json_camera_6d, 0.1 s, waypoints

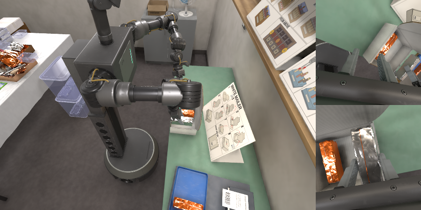R 152 92 1048, 44 64 64, -14 75 -65, 45. L 168 -147 1222, 19 91 36, 26 30 -92, 40. Base. Camera 978, -2 -66 -75
{"right": {"position": [0.152, 0.092, 1.048], "rotation": [0.889, -0.192, -0.417, -0.143, 0.746, -0.650], "gripper": 0.045}, "left": {"position": [0.168, -0.147, 1.222], "rotation": [0.947, -0.269, 0.177, 0.257, 0.303, -0.917], "gripper": 0.040}, "base": [0.000, 0.000, 0.000]}

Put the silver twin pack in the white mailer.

{"right": {"position": [0.171, 0.045, 1.095], "rotation": [0.888, -0.192, -0.417, -0.142, 0.748, -0.648], "gripper": 0.043}, "left": {"position": [0.168, -0.147, 1.222], "rotation": [0.949, -0.270, 0.165, 0.249, 0.315, -0.916], "gripper": 0.040}, "base": [0.000, 0.000, 0.000]}
